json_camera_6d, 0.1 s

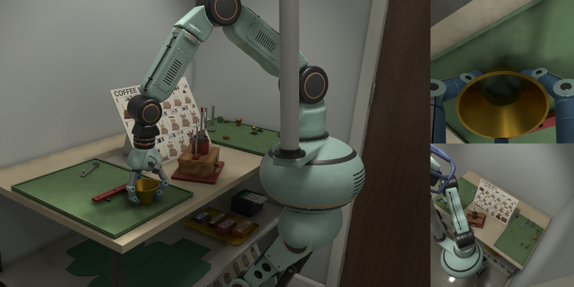R -204 148 1205, -6 95 32, -100 -6 -1, 54, tips 0 -36 145, 31 16 146, -31 16 146. Base. Camera 563, 6 -95 -32
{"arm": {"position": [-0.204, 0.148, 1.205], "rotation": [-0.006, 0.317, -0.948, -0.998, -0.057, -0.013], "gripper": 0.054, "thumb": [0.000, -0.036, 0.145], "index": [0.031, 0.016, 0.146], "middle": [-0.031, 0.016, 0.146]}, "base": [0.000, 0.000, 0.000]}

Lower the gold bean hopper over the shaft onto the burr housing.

{"arm": {"position": [-0.204, 0.146, 1.204], "rotation": [-0.006, 0.317, -0.949, -0.998, -0.057, -0.013], "gripper": 0.039, "thumb": [0.000, -0.030, 0.144], "index": [0.016, 0.011, 0.141], "middle": [-0.016, 0.010, 0.141]}, "base": [0.000, 0.000, 0.000]}
